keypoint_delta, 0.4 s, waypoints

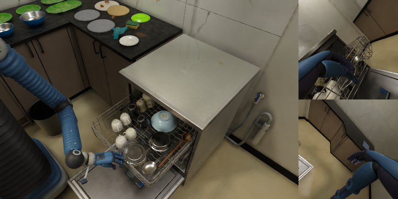R -443 514 236, 0 100 0, 72 0 -70, 116, tips 15 -27 139, 23 111 142, 6 111 142, -11 112 137. L -168 1040 484, 41 90 12, -87 43 -24, 23, tips 15 -22 144, 23 -61 142, 6 -60 142, -10 -60 137. Camera 1439, 0 73 68, 100 -1 0

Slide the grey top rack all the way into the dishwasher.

R501500500498500500498501501 L552500555497502497505499500t500501500i500500500r499497502
